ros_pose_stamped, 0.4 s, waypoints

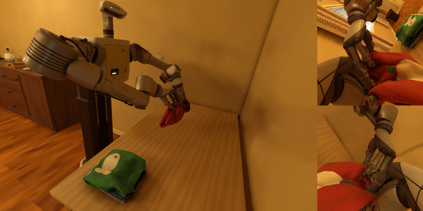R 566 -74 1006, 53 26 -81, 10 93 36, 3, tips 18 44 133, 25 62 135, 6 64 135, -11 59 132. L 563 37 1006, 52 -15 -84, -20 94 -29, 2, tips 18 -46 132, 26 -63 135, 6 -65 136, -11 -59 132. Base. Camera 777 -768 1313, -37 84 -39, 90 43 8
right_pose: {position: {x: 0.5662, y: -0.0744, z: 1.0064}, orientation: {x: 0.097, y: 0.946, z: 0.162, w: 0.262}}
right_gripper: {position: 0.0030}
right_thumb: {thumb_x: 0.0175, thumb_y: 0.0438, thumb_z: 0.1331}
right_index: {index_x: 0.0254, index_y: 0.0624, index_z: 0.1354}
right_middle: {middle_x: 0.0061, middle_y: 0.0635, middle_z: 0.1354}
right_ring: {ring_x: -0.0114, ring_y: 0.0591, ring_z: 0.1317}
left_pose: {position: {x: 0.5635, y: 0.0371, z: 1.0064}, orientation: {x: -0.137, y: 0.949, z: -0.116, w: 0.259}}
left_gripper: {position: 0.0024}
left_thumb: {thumb_x: 0.0179, thumb_y: -0.0455, thumb_z: 0.1320}
left_index: {index_x: 0.0257, index_y: -0.0628, index_z: 0.1351}
left_middle: {middle_x: 0.0062, middle_y: -0.0654, middle_z: 0.1358}
left_ring: {ring_x: -0.0112, ring_y: -0.0587, ring_z: 0.1319}
base: {forward: 0.0000, left: 0.0000, turn_left: 0.000}

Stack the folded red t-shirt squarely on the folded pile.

right_pose: {position: {x: 0.5024, y: -0.2057, z: 1.0436}, orientation: {x: 0.081, y: 0.946, z: 0.169, w: 0.266}}
right_gripper: {position: 0.0000}
right_thumb: {thumb_x: 0.0205, thumb_y: 0.0708, thumb_z: 0.1201}
right_index: {index_x: 0.0224, index_y: 0.0460, index_z: 0.1288}
right_middle: {middle_x: 0.0058, middle_y: 0.0538, middle_z: 0.1311}
right_ring: {ring_x: -0.0113, ring_y: 0.0578, ring_z: 0.1312}
left_pose: {position: {x: 0.4945, y: -0.0942, z: 1.0439}, orientation: {x: -0.150, y: 0.944, z: -0.114, w: 0.271}}
left_gripper: {position: 0.0000}
left_thumb: {thumb_x: 0.0199, thumb_y: -0.0684, thumb_z: 0.1210}
left_index: {index_x: 0.0225, index_y: -0.0461, index_z: 0.1280}
left_middle: {middle_x: 0.0063, middle_y: -0.0550, middle_z: 0.1313}
left_ring: {ring_x: -0.0112, ring_y: -0.0587, ring_z: 0.1314}
